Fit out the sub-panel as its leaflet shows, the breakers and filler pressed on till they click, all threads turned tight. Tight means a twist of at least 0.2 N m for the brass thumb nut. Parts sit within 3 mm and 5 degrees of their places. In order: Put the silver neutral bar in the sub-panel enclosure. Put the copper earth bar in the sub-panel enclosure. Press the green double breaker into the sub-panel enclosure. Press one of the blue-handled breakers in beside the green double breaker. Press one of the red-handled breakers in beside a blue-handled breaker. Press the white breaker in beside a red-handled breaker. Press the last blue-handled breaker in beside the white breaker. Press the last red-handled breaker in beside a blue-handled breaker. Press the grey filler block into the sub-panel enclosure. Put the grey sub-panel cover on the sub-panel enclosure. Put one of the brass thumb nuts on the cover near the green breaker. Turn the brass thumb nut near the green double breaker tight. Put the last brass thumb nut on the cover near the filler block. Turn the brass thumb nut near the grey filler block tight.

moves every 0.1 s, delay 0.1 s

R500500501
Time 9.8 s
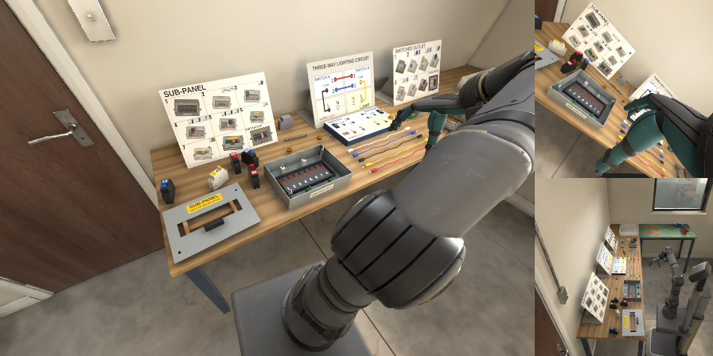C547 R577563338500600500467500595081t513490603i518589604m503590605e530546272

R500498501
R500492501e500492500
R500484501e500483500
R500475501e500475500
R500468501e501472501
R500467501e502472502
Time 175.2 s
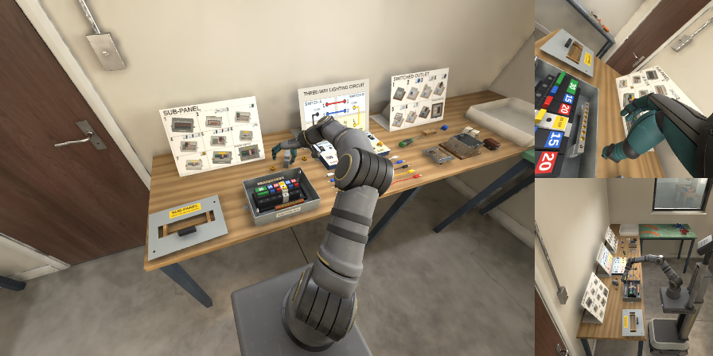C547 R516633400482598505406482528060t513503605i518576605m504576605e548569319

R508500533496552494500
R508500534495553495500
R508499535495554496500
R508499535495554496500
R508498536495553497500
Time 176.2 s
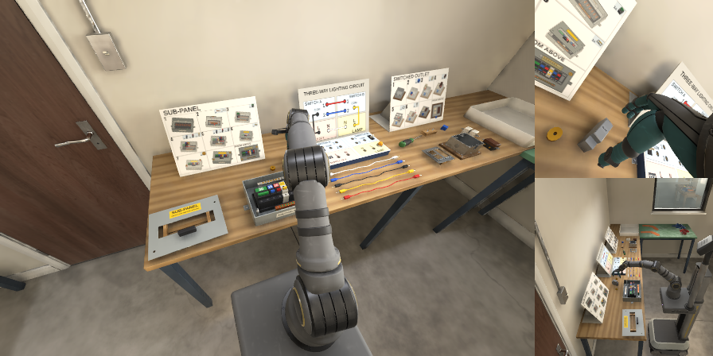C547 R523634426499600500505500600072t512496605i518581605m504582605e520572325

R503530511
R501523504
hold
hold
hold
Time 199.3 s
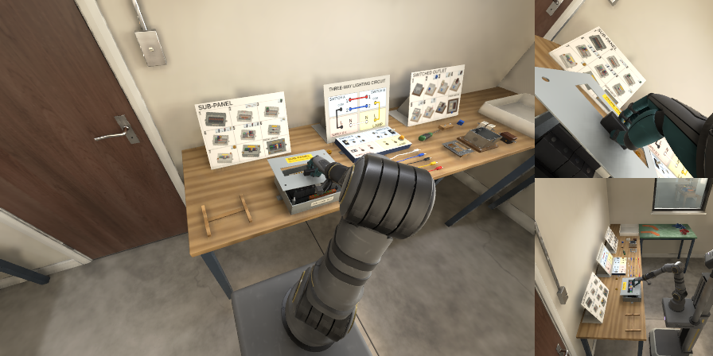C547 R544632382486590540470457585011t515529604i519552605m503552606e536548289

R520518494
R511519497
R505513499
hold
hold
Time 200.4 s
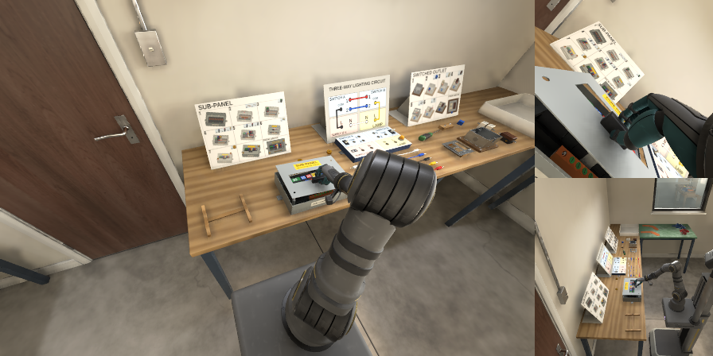C547 R551640380486590542470456584011t515529604i519552605m503552606e542551295

R500506500
R500505500
hold
hold
hold
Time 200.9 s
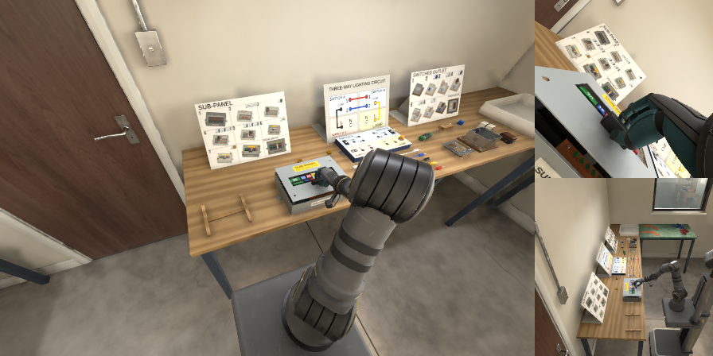C547 R551643380487589544466454582011t515529604i519552605m503552606e543552297

hold
R500499500
R500501500500500499500
R500503500
R500504500
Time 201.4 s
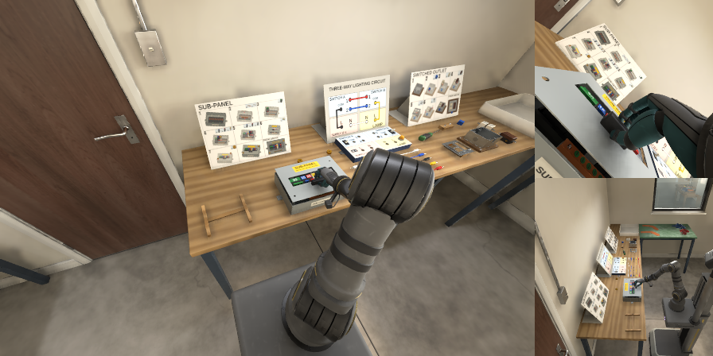C547 R551643380487589544466454582011t515529604i519552605m503552606e543552297

R500505500501500500500
R500505500
R500505500
R500505500
R500506500
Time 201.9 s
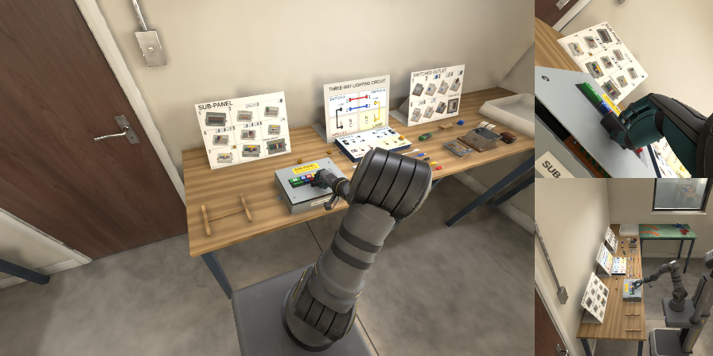C547 R551646380488589544465454582011t515529604i519552605m503552606e544553299

R500506500
R500505500
R500504499
R500503499
hold
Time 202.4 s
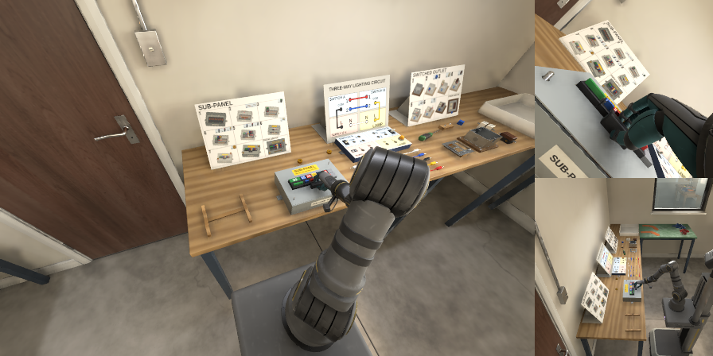C547 R551649380488589544465454582011t515529604i519552605m503552606e545555301

hold
hold
R500502501499500500500t500509497i499493498m500496498
R500501501t500499500i500499500m500499500
Ri500501500m500501500
Rt500498500i500501500m500502500
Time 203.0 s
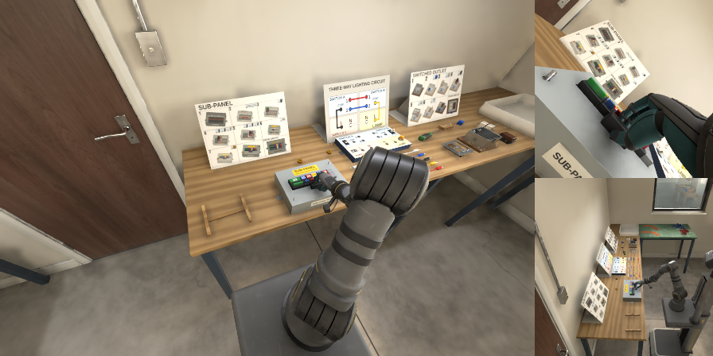C547 R551649380488589544465454582011t515528604i519552606m503552606e546555301

Rt500497500i500502499m500503499
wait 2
Rt500497501m500502501
hold
Rm500503501
R500498500t500496501
R500493499m500503501
R501482498t500496501
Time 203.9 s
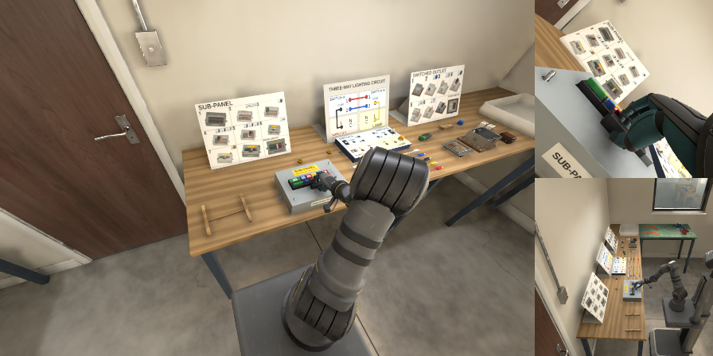C547 R551649380488589544465455582016t515527604i519555605m503554605e545555301

R501468497t500499500m500501500
R502460496t500501500
R501460497t499501500m500499500
R500470498i499499501m500498500
R500483500t498500500
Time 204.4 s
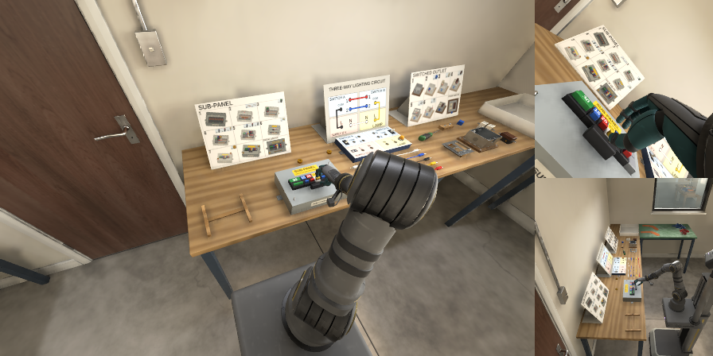C547 R552637379488589544465455582019t515524604i519555605m503557606e541550293

Rm500499499
hold
hold
Ri500501500
Rt500496501i500505501m500502501
Rt500486502i501517502m500511502
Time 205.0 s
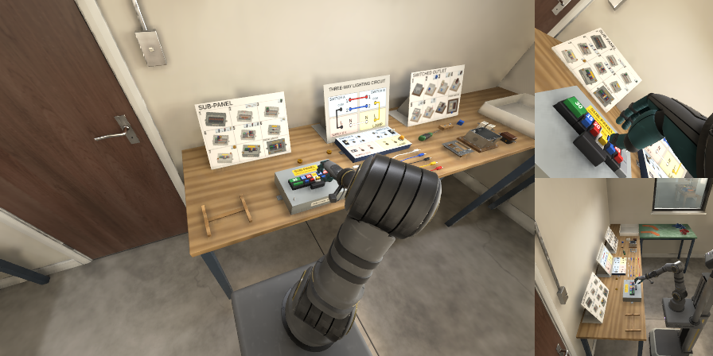C547 R552633378488589544465455582018t513524604i518554606m503555605e539549290

Rt500474501i501524501m501523502
Rt500470498i502528497m502530500
Rt500477497i501520496m502525498
Ri501511497
hold
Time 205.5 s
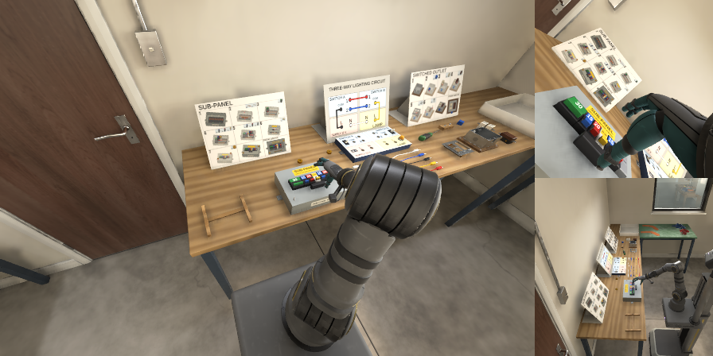C547 R552633378488589544465455582078t513494605i520585605m505584607e539549290

hold
R498498511498501499500t500502501i500495501m500497500
R495497523495501498500t500508501i500489501m500492500
R491497543490501497500t500514501i500486501m500488500
R488498558485501496500t500512501i500490500m500488500
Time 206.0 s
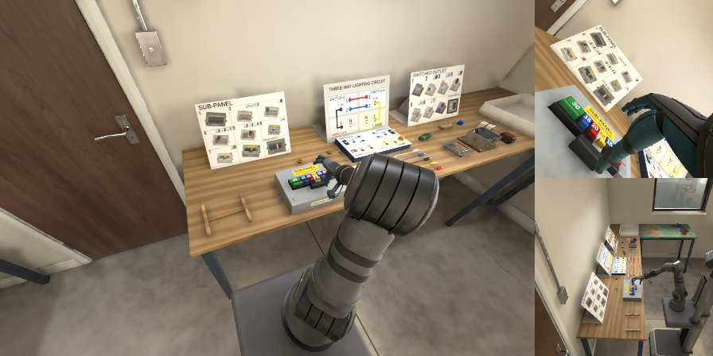C547 R551633381489590542466457583081t513491604i520584605m505587605e539549291

R487499569482501496500t500509500i500496500m500495500
R486498573482502495500t500505499i500498500m500495500
R486498575482503495500t500501500i500495500m500495500
R487498574483503495500t500496499i500499500m500498500
R487500569484503495500t500501500m500499500
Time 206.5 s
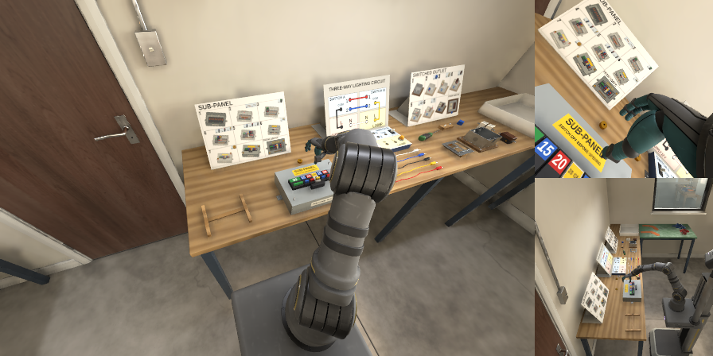C547 R546632409495598518465482592056t513505605i520572606m505573605e539557308

R488501563486503496500t501518498i499493500m500492499
R489508553489502496500t500499500i500501500m500501500
R490517542493501497500t500502500i500499500m500499500
R493534529t499492500i501505500m500504501
R496550516m500502500
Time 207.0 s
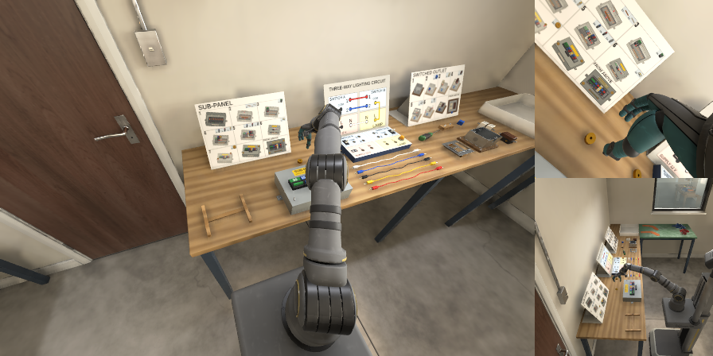C547 R541635431500600500467500594050t513508605i520571606m505572605e535581330

R499555507
R499549502
R500534500
R500519500
hold
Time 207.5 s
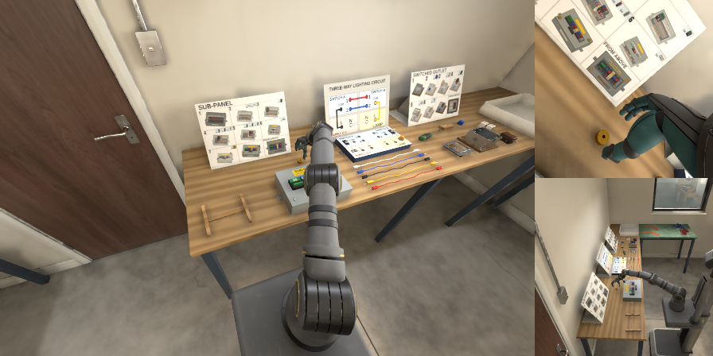C547 R541654434500600500467500594056t512505605i520574606m505573605e536593335

hold
hold
R500500500t500498500i500501500m500499500
R500504499t500504500i500495500m500494500
R501510499t500509500i500489500m500488500
R501518499499500501500m500488500
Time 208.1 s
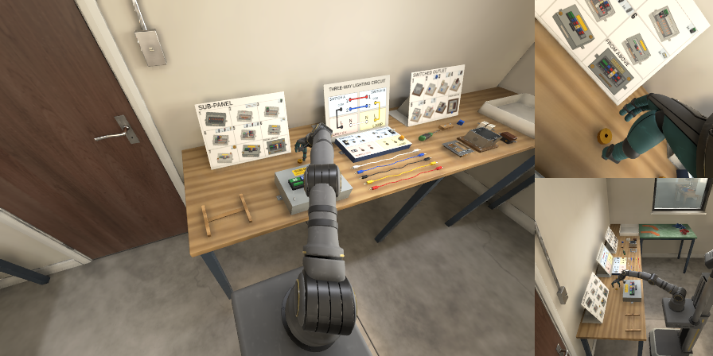C547 R541656434500600500467500594052t512506605i520572606m505570605e536594335

R501525499t500509500i500489500m500488500
R500525499t500509500i500488500
R500520499t500510500i500493500m500495500
R500512500t500505500m500499500
Rt501511497i499493498m500492498
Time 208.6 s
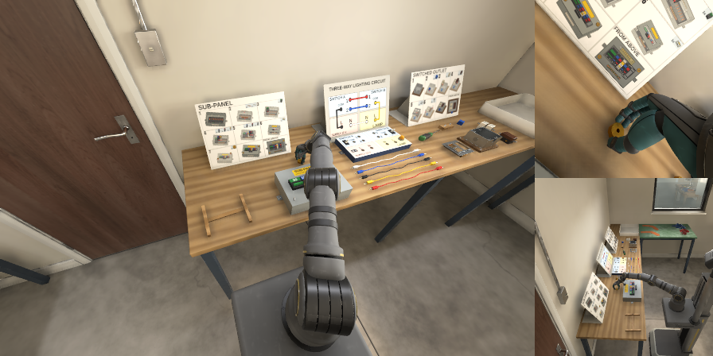C547 R541664434500600500467500594025t512519605i520556606m505557605e537598336

R500502500t502523492i498486496m499486495
Rt504531486i497482493m499482492
Rt503529487i497485494m499484493
Rt502526489i498486495m500485494
Rt501523491i498487496m500486495
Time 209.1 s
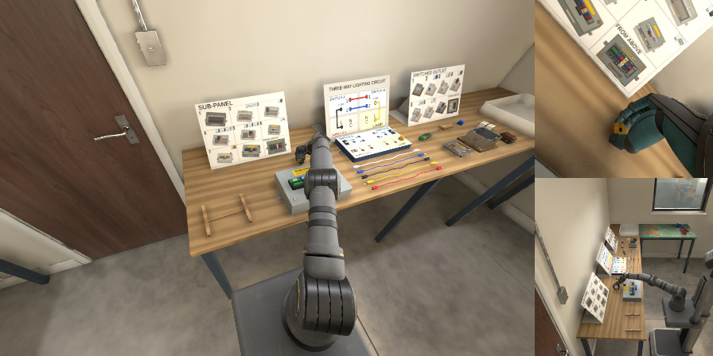C547 R541666434500600500467500594016t514524604i519552605m504553605e537599336

Rt500519494i499490497m501488496
Rt499511497i499494498m500492497
Rt499507499i499496499m500494498
Rt499505499i499498499m500495498
Rt499504499i499499500m500496499
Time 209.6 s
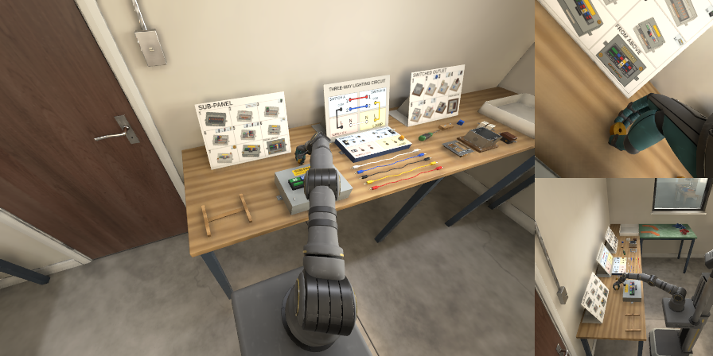C547 R541666434500600500467500594018t513522605i520552605m505553606e537599336

Rt499503499i500499500m500497499
Rt499504499
Rt500506499m500496499
Rt500507498i500498499
Rt500508498m500496498
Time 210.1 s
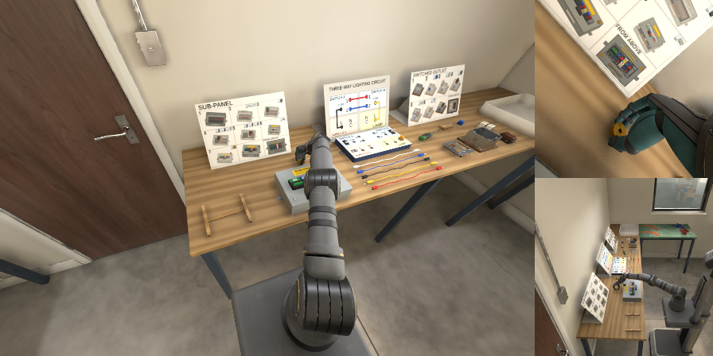C547 R541666434500600500467500594019t512521605i520552605m505553606e537599336

hold
R501501500t500509498i499497499m500495498
Rt500512497i499496499m500493497
Rt501514497i499495499m500492497
Rt501515496
Rt501514496
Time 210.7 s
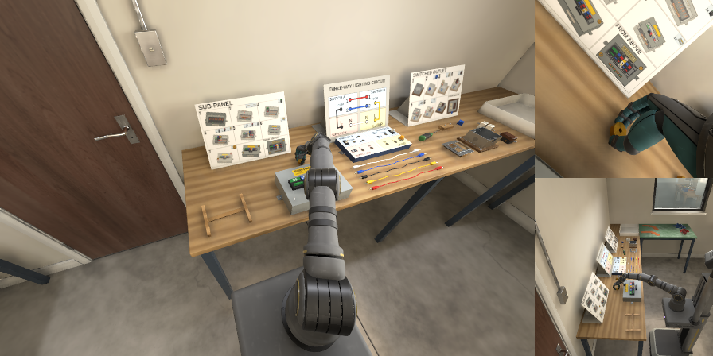C547 R541666434500600500467500594018t512522604i520551605m506553605e537599336

Ri499494498
Rm499491497
R500494500t500512497i499495498m499492497
R500483500
R500466500t500509498i499497499m500493497
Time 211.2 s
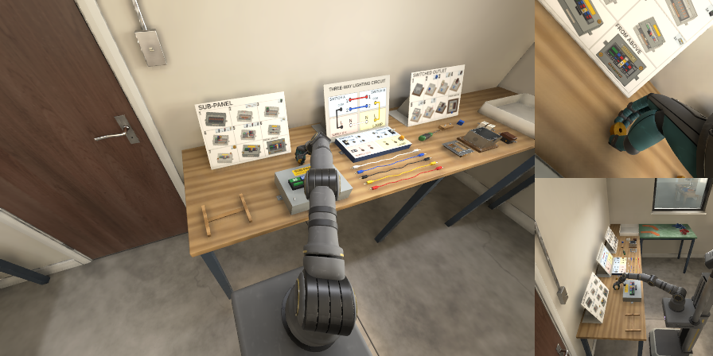C547 R541666434500600500467500594018t513522604i520551605m505553605e537599336

R500448500t500507499i499498500m500494498
R500436499t500508498
R500431498500499500500t500509498
R499439490500492500500t500508498m499495498
R496455478500481500500t500507499
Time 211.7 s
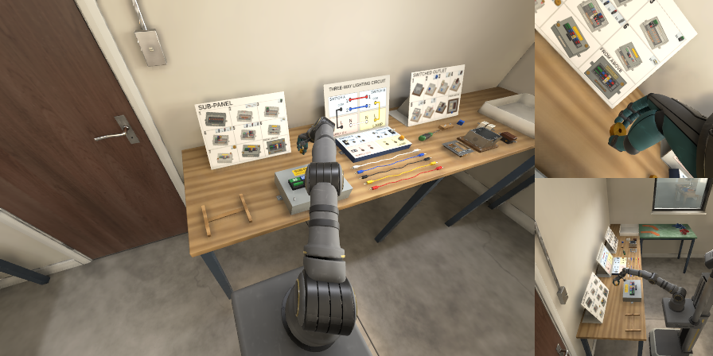C547 R541649434500600500467500594019t513521604i520552606m506553605e536590334

R493472464500468500500
R490486453500457500500t500508498
R488494446499450500500e510477486
R487498444499446500500t500507498i500498499e508485489
R487500443499445500500
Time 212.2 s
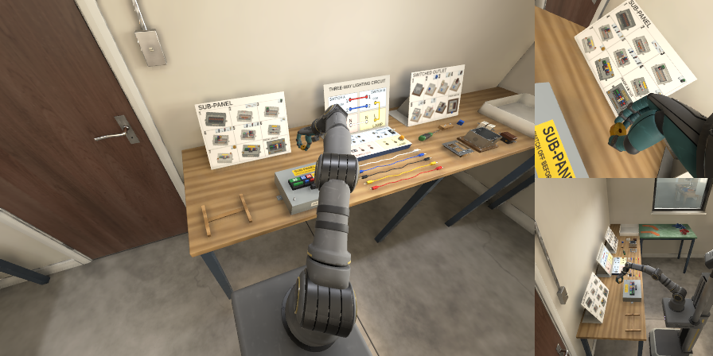C547 R538634420500600500430501572019t513521604i520551606m505553605e540578328

R487500443499445500500t500509498m500494498
R487500442499446500500t500512497i499496499m500493497
R487500442499446500500t500515496i499495498m500492496
R487500442499446500500
R487500443499445500500i499494498m500491496
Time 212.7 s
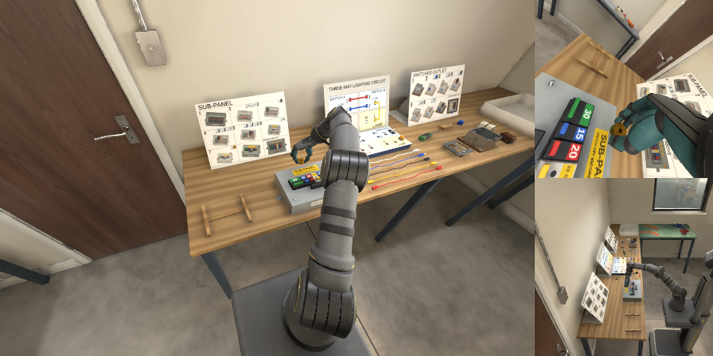C547 R533634397502600500400502503018t513522604i520551605m505553605e541573324

R487500443499446500500t500516496
R487501443499448500500t501518495i499493498m500490496
R488504447499456500500
R489510452499469500500t500515496i499494498
R492517464499482501500t500513497i499495499m500491497
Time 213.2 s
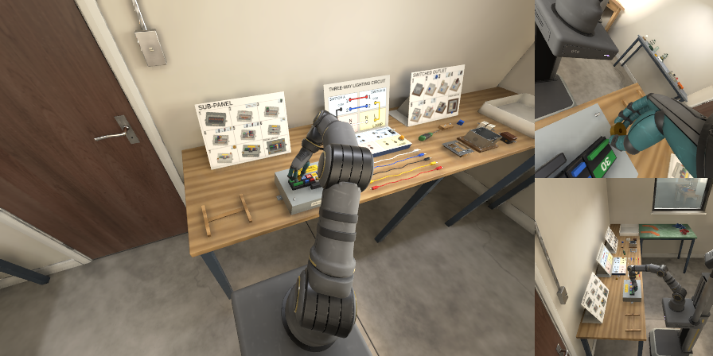C547 R528634374502600502423502436017t513522604i520551605m505553605e537565318

R495523477498491501500t500512497i499496499
R498522488t500510498i499497499m499492497
R499515496t500506499i499499500m499495498
Rt500504499
R500502500m500496498
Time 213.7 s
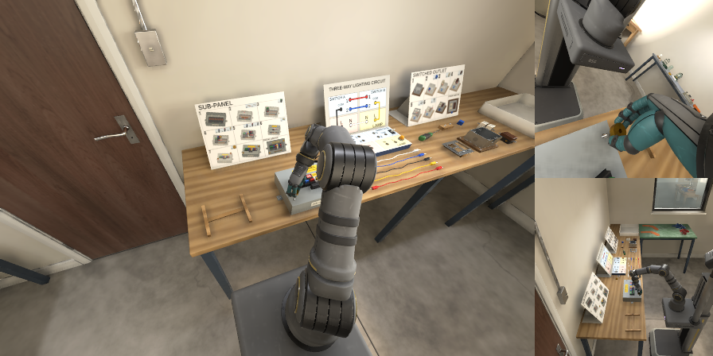C547 R526642364501600500435500424018t512521605i520551605m505553605e536562315

hold
hold
R500500500t500506499
R500501499t500508499m500496499
R500503499
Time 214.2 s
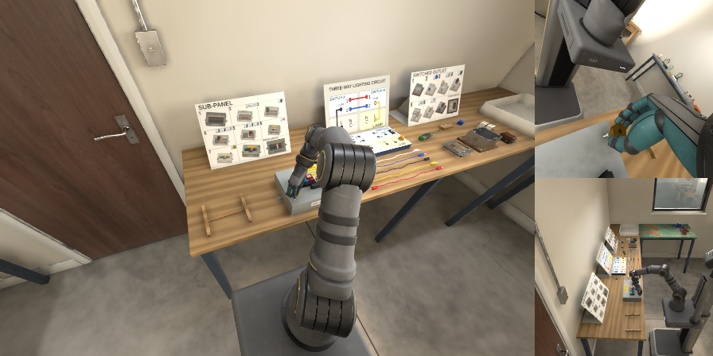C547 R526642364501600500435500424019t512520604i520551606m505552605e536562315

R500505499
R500506499t500506499m500495498
R500507500t500504499i500499499
R501507500
R501507500m500496498
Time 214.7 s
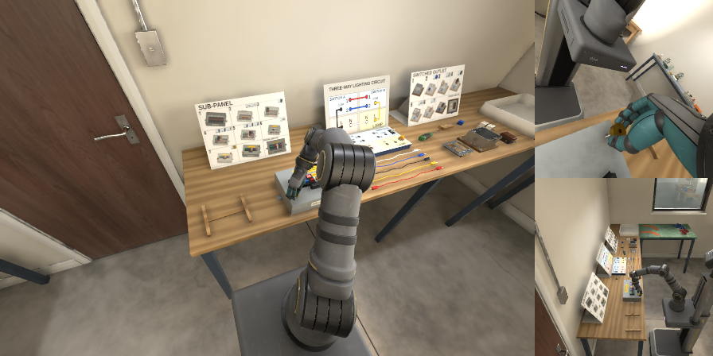C547 R526645363501600500435500424019t513520605i520551605m505553605e536562316

R500506500t500505499m500496499
R500506500t500508499i500498500
R500506500t500510498m500495498
R500507500t500509498
R500507500t500506499
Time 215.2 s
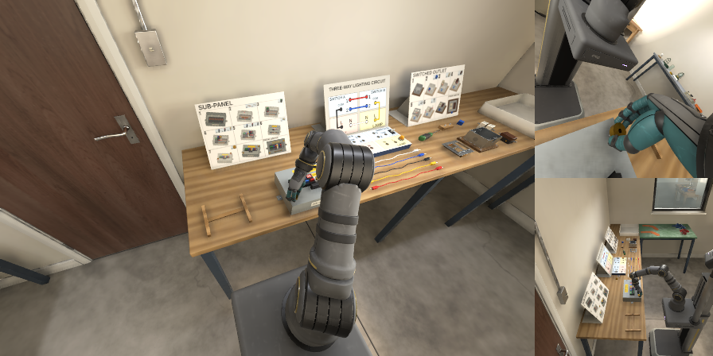C547 R526647363501600500435500424019t513521605i520551606m506553606e536563317

R500506500t499504499i500499500m500496499
R500504500
hold
R500499500t500504499
hold
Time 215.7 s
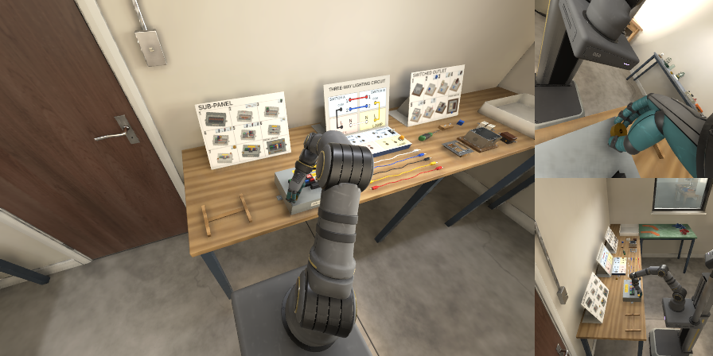C547 R526649363501600500435500424019t512520605i521551606m506552606e536564317

hold
Ri499499499
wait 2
Rt500502500m500499500
Rt500501500i501500500m500499500
Rt500499500i501501501m500501500
Rt500498500i500502501m500502500
Rt500498500i500503500m500503500
Rt500497500i500503500m500503500
Rt500494500i500510500m500509500
Rt500497500m500508499
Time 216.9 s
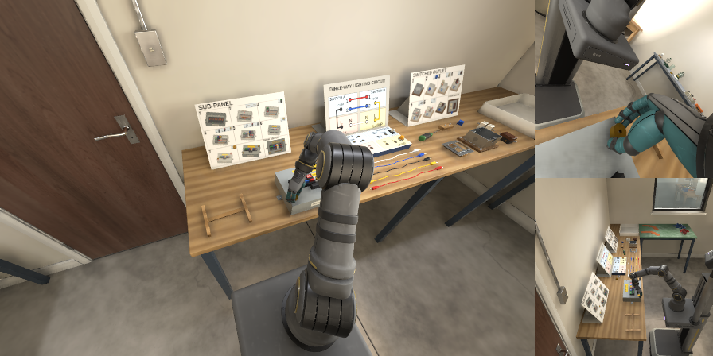C547 R526649363501600500435500424025t512517605i520553606m506555606e536564317

Rt500500499
Rt501502500
hold
hold
Rm500499500
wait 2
R500500492
R499500485
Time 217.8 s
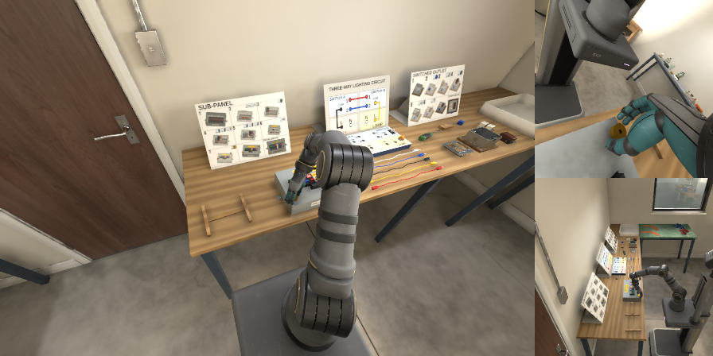C547 R526649363501600500435500424034t513516605i520562606m506562605e536564317

R496500481
R493500482
R489500486t499504499
R486500491t498505499
R484500497t497507499
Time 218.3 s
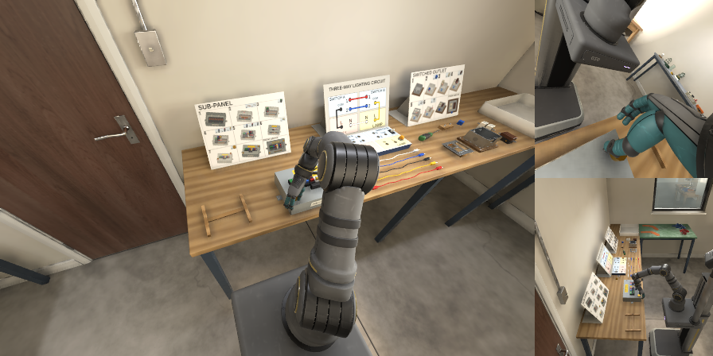C547 R525649358501600500435501424038t515512605i520562606m506562605e535560313

R484499503t495506499
R486500509t493505499
R490500514
R496501516t493498500
R502501516t494495500
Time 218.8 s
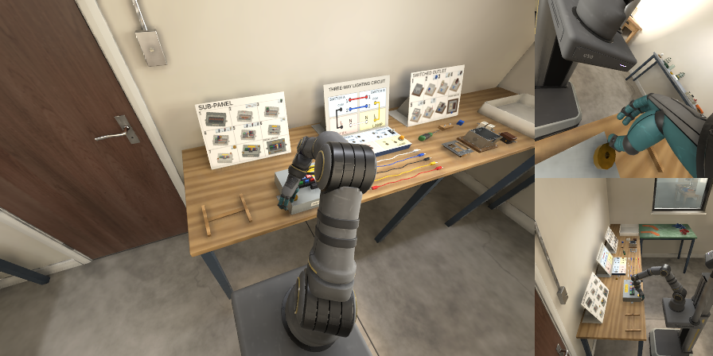C547 R519649358501600500435500424028t514522603i520562606m506562605e534560314

R508501513t496493501
R512501510t498492501
R515500504t501491502
R515500499t503491502
R513500493t505492501
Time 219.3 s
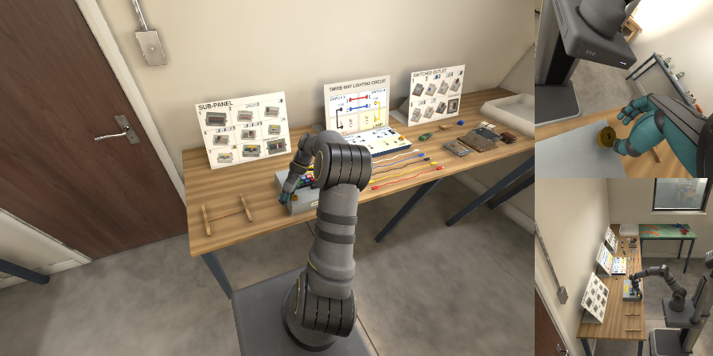C547 R522649362500600500435500424031t506519603i520562606m506562605e535563316

R510501489t508496501
R505500486t510500501
R500500485t511505501
R494500487t509509500
R489500491t505512500
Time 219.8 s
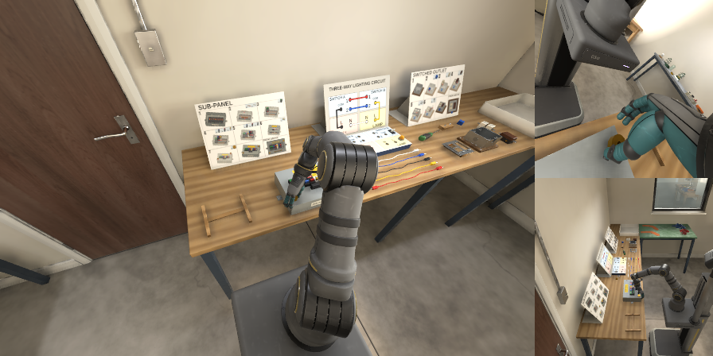C547 R525649358501600500435501424045t512505605i520562606m506562605e536561314

R486500497t501513499
R485500502t498512499
R487500508t496509499
R490500512t494505499
R496501514t492501500
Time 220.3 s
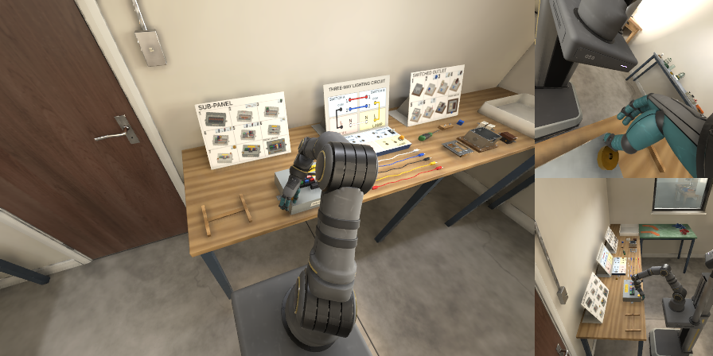C547 R521649357501600500435500424031t521519604i520562606m506562605e534560313

R501501515t492497500
R507501513t492494501
R512501510t494490501
R515501505t496487502
R516501500t500485502
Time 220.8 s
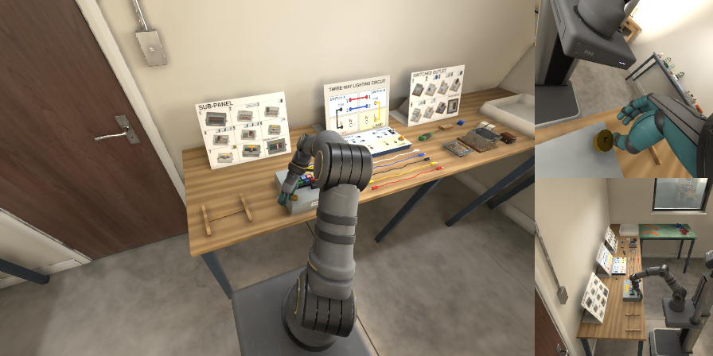C547 R520649361501600500435500424023t511527602i520562606m506562605e535563316

R514501494t504486502
R512500489t508489502
R506500486t511495502
R500500485t512502501
R493500488t510507501
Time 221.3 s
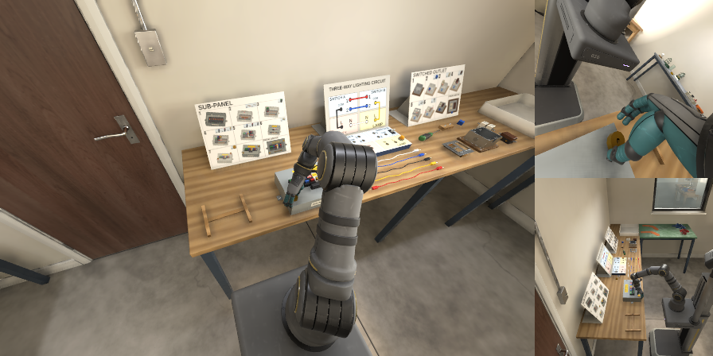C547 R525649359501600500435501424045t507505604i520562606m506562605e536562315

R489500491t507511500
R486500497t503512500
R485500502t498511499
R487500508t496509499
R490500512
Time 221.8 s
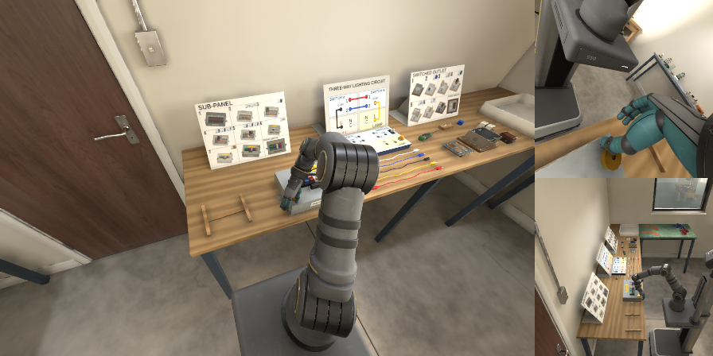C547 R522649356501600500435500424038t521512605i520562606m506562605e535560313

R496501515t493502500
R502501515t491498500
R508501514t490494501
R512501511t491490501
R515501506t495487502
